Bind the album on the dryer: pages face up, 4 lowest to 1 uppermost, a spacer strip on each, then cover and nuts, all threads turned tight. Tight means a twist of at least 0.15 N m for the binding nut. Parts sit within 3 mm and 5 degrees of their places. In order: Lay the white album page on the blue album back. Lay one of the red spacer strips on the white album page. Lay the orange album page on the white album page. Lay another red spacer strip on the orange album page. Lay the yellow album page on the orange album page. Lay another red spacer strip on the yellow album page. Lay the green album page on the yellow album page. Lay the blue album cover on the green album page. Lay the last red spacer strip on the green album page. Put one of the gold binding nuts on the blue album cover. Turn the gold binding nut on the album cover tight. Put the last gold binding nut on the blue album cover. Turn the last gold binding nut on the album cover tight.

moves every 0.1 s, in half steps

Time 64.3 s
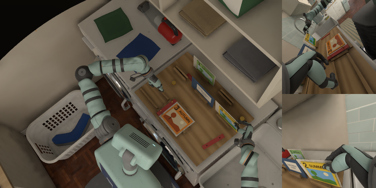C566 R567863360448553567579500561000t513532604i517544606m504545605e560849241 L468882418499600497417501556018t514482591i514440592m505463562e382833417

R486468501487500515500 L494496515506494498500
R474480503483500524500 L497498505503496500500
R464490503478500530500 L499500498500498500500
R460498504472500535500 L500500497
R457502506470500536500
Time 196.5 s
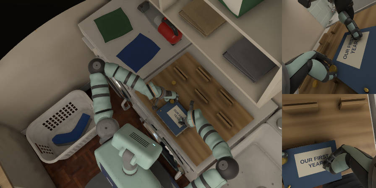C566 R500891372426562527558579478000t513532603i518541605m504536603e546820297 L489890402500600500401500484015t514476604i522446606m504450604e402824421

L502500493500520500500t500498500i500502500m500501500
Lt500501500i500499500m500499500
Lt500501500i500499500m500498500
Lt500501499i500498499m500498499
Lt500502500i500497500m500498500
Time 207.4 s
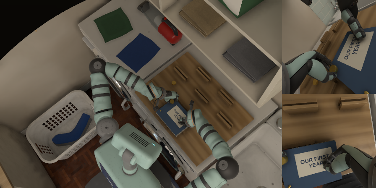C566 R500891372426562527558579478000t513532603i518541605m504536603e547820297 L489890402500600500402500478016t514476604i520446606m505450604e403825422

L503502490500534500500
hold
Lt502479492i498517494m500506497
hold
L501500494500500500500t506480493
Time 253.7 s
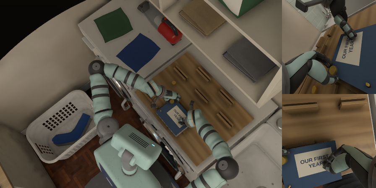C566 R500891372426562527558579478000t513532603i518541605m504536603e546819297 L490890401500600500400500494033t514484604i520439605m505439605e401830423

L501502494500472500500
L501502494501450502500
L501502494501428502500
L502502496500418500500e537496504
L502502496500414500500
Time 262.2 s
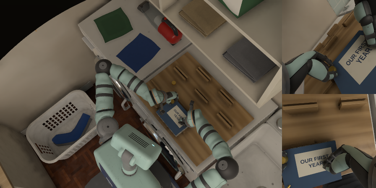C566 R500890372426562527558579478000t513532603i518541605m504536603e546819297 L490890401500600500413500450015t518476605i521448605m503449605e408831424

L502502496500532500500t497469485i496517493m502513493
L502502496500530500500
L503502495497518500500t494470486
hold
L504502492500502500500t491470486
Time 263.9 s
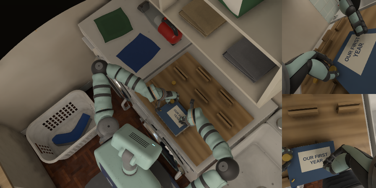C566 R500884372426562527558578478000t513533603i518541605m504540604e546816296 L490890402500600501405500468020t521478605i522445606m504447605e404831423

L501480494t496507499i499492499m501492499
R502498496 L501470494t494508500i499492500m501491500
L501472494500500500500t494505500i499494500
L501478494i499498500
R499502496 L501488494t497500500
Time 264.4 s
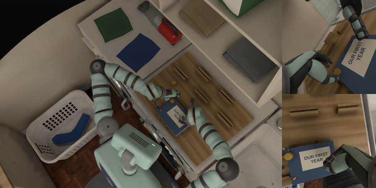C566 R500883372426562527558579478000t513533603i518541605m504540604e546815295 L490883401500600501405500468036t515485605i521436606m505437605e403828423

hold
hold
hold
B496501500
B485504499
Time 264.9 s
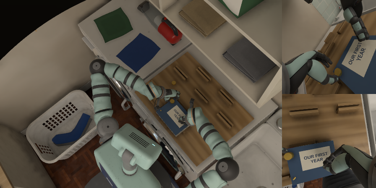C566 R500883372426562527558579478000t513533603i518541605m504540604e545815295 L489883401500600500405500468036t513485605i520437606m505437605e402828422

B470508499
B458511498
B451513498
B450513498
B455511498
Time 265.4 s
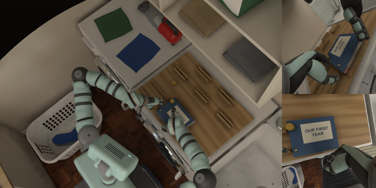C566 R475882360427562528558578478000t513533603i518541605m504540604e524815285 L465882390501600501405501468036t513485605i520437606m505437605e382828413

B466509499
B481505499
hold
hold
hold
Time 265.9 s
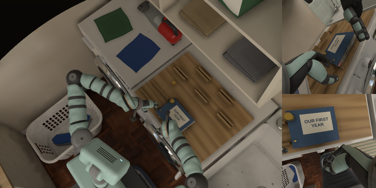C566 R471884358426562528557579477000t513533603i518541605m504540604e515816281 L461883388500600500405500469036t513485605i520437606m505437605e374828410

hold
Rt501504499
Ri499498499
hold
hold
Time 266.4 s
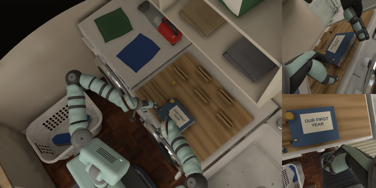C566 R470883358427562528558578478000t512533603i517540605m504540604e515815281 L460883387500600501405500469036t513485605i520437606m505437605e373828410

Rt501503499i500499500
hold
R503500498 L503500500500498500500
R512500503i500499499 L510502510500494500500
R531500511 L524508527500490500500
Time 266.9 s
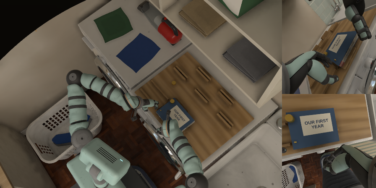C566 R472883359427562528558578477000t513533603i518540605m504540604e515816281 L462883390500600500406500466036t513485605i520437606m505437605e374828410

R553500522 L540512548500484500500
R570500531 L552514563500478500500
R580500537 L562516576502474499500
R580498534503498500500i500501500 L565518583502470499500
R572498530t500503499 L564518585500470500500
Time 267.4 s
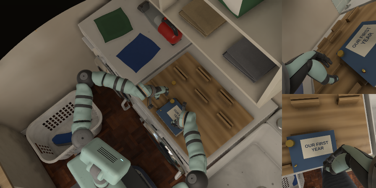C566 R492882369426561527557579479000t512532603i518540605m504540604e515821284 L477887410500600500416500445036t513485605i520437605m505437605e385833411

R557498524 L563518583502472499500
R537500514 L562518579503472500500
R519500505 L553514568503476500500e549518495
R507500499 L542510553503480498500
L528508536503486498500
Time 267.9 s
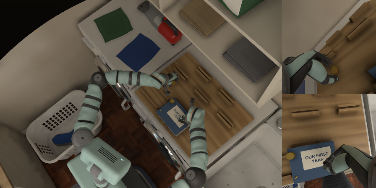C566 R500882373426561527558579479000t512532603i517540605m504540604e514824288 L491891430499600500430500428036t513485605i520437605m505437605e401837410

Rt501502499 L516504520502492499500
L509502508
L506500501502498499500
hold
hold
hold
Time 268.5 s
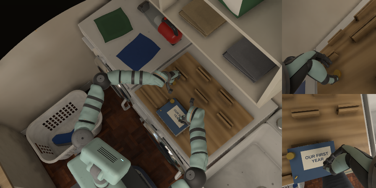C566 R500882373426561527558579479000t512532603i517540605m504540604e514823288 L493892432500600501432500426036t513485605i520437605m505437605e405838409

hold
hold
hold
L498498497
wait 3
L499506496
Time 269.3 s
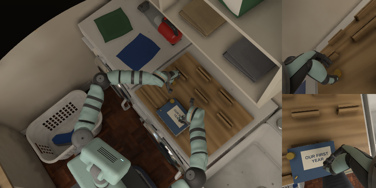C566 R500882373426561527558579479000t512532603i517540605m504540604e514823288 L493892432500600501432501426036t513485605i520437605m505437605e404838409

L498512494498498501500
L495520494
L495524494
L496522495
L499518496
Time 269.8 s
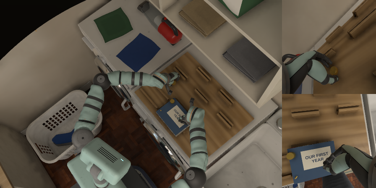C566 R500882373426561527558579479000t512532603i517540605m504540604e514823288 L492897432500600500433500426036t513485605i520437605m505437605e404840409

L500510497
L499504496
hold
L499500496t500497500i500503500m501503500
Lt500491500i500509500m501508500
Lt500487500i500513500m500512500
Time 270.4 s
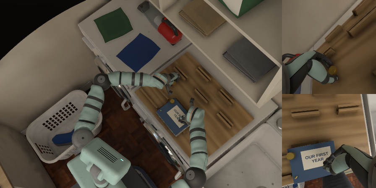C566 R500882373426561527558579479000t512532603i517540605m504540604e514823288 L492898432500600500433500426030t513482605i520440606m506440605e404841409

Lt500497500i500503500m500502500
Lt500496499i499501499m500501499
Lt501491497i499503498m500502498
Lt501489496i499505498m500505498
Lt501491497
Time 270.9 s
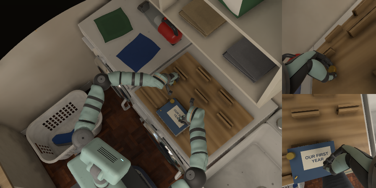C566 R500882373426561527558579479000t512532603i518540605m504540604e514823288 L492898432500600500433500426019t513475604i520444605m506444605e404841409

Lt500490497i499507498m500506498
hold
hold
Rt501503499
hold
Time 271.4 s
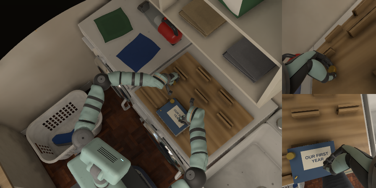C566 R500882373426561527558579479000t512532603i518540605m504540604e514823288 L492898432500600500433500426018t513476604i520445605m506445605e404841409

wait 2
L499494496
L499488496
L498478494
L497470490
L492464473
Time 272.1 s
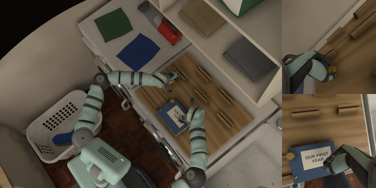C566 R500882373426561527558579479000t512532603i518540605m504540604e514823288 L492894432500600500433500426018t513476604i520445605m506445605e404839409

L483462455
L474466434
L467472416500502500500
L461482406498506501500
L459492402498508501500e464482503
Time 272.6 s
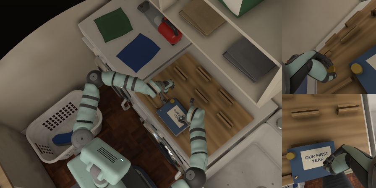C566 R500882372426561527558579479000t512532603i518540605m504540604e514823288 L484885414500600500431501427018t513476604i520445605m506445605e397833410

Ri500499499 L459500402498510501500
L463502407498514501500
Rt501503500 L468504421498516501500
L476504437498514501500
Ri500501500 L485502458498510501500
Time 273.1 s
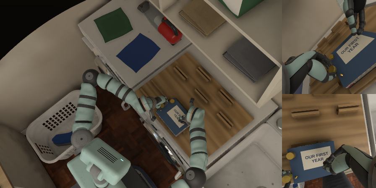C566 R500882372426561527558579479000t512532604i518539604m504540604e514824288 L475886392501600500423501436018t513476604i520445605m506445605e394830410

L493502475498506501500
L496502485
L499500488498502501500
Rt501503499 L499500493
Lt502490498i499506499
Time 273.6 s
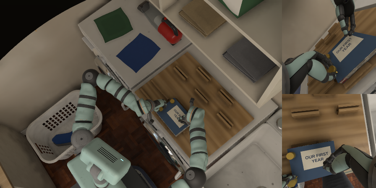C566 R500882373426561527558579479000t512532604i517539604m504540604e514824288 L474886389500600499421500439018t513476604i520445605m506445605e393830410

hold
hold
hold
R501510494 L501500494501488502500
R499518496 L501500494503474500500
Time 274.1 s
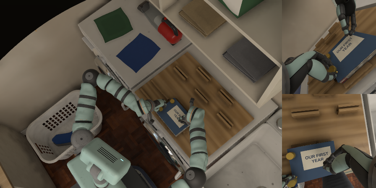C566 R500883373426562527558579479000t512532604i517539604m504540604e514824288 L474886389500600500423499436018t514476604i520445605m506445605e395829410

R498526494i501501500 L501502494500460500500
R498528494 L501504494500446500500
R499520496 L501504494500438500500
R501512494 L501502494501438502500
Ri500502500 L501502494501440502500
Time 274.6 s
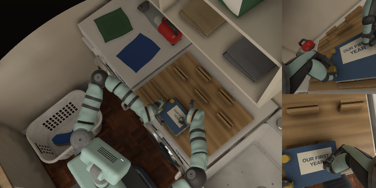C566 R500888373426561527558579479000t512532604i518539604m504540604e514827289 L474887389500600500463500407018t514476604i520445605m506445605e408824406

L501502494503444500500
L501502494502458499500t500489497m499505498
Rt500502499 L502500496500474500500
L500500497500488500500
L499504496
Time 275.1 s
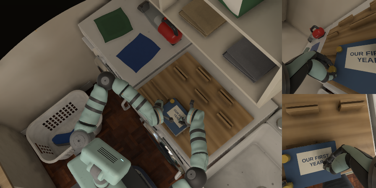C566 R500888372426561527558579479000t512532603i518540605m504540604e514827289 L474887389500600500496500400018t513476604i520445605m505446604e416819400

L501506494
L501508494
L499508496
Ri500501500 L500508497
hold
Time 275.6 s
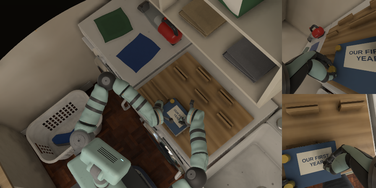C566 R500888372426561527558579479000t512532603i518540605m504540604e514827289 L474889389500600500496500400018t513476604i520445605m505446604e416820401

L502502496500508500500
Rt501503499 L500502497500546500500
L500502497500586500500t500492498i500504499m500503499
L500502497500604500500t500491498
L500502497500608500500m501504499
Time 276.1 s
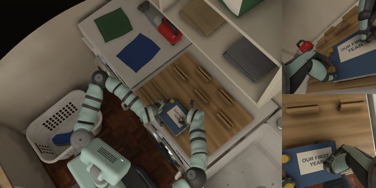C566 R500888372426561527558579479000t512532603i518539605m504540604e514827289 L474890389499600500445500416018t513476604i520446605m505445604e403829408

L500502497500608500500i499504499e383536526
L500502497499608498500
L500502497499608498500
L500502497499606498500t499494498i499503499m500503499
L502502496499602498500i499502499m500502499
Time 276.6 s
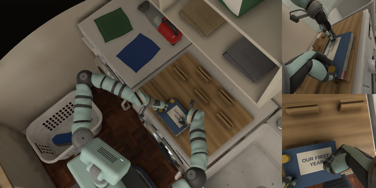C566 R500888372426561527558579479000t512532603i518539605m504540604e514827289 L473890389499600501400499502018t513476604i520445605m505445605e384834412

L503502498499602498500t499495498
L502502499499604498500t500492498i499504499m500504499
Rt501502499 L502502496499606498500
L502502496497608500500t500497500i500502500m500502500
L501500494497604500500t500501500i500499500m500499500e568528492
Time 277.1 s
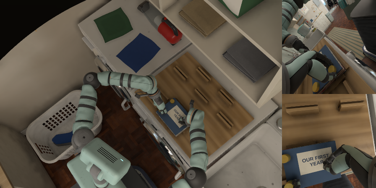C566 R500888372426562527558579479000t512532603i518539605m504540604e514827289 L474890389500600501447500585019t513476604i520444605m505445605e393843412

R498502494 L501500494499536498500t500502500
R498504494 L501500494500450500500t500502500i500498500m500498500
R496506495 L496500495501404502500t499502500i500497500m500497500
R496508495 L498498497500392500500
R499510493 L502500496500394500500
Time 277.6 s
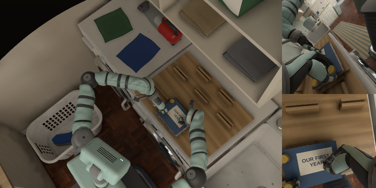C566 R499889373426562527558579479000t512532603i518539605m504540604e514828289 L473890389500600501419500559025t513479604i520441605m505442605e386839412

R501510494 L503500495500396500500t500501500
R502510496 L502500493500398500500t500501500m500499500
R499510496 L499500493500398500500t500502500
L502500496499396498500i500499500e520484497
L503500498500392497500m500499500
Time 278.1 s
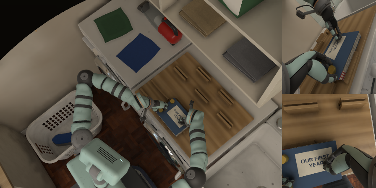C566 R500890372426562527558578479000t512531603i518539605m504537603e514828289 L473890389500600500406500466028t513481604i520440605m505441605e388831411

L503502498502392499500
R499508496t500504499 L505500496501392502500t500499500
Ri500501500 L502500496500390503500t500495500i500505500m500504500
L502500496501392502500
L502500496501448502500t500496500i500505500m500504500
